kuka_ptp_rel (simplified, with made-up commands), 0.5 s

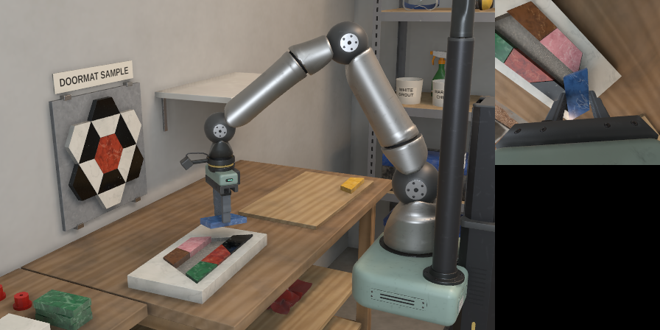R joints -14 22 15 107 -7 51 -19, 469 212 940, 0 0 -100, 78 -62 0, 44. Torso joints 470. Camera -307 1464 1490, 47 -84 -28, -88 -48 -2

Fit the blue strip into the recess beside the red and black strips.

PTP_REL {A1 -0.01, A2 5.14, A3 7.32, A4 -3.25, A5 -6.25, A6 0.19, A7 -24.83}
GRIP(33.6)
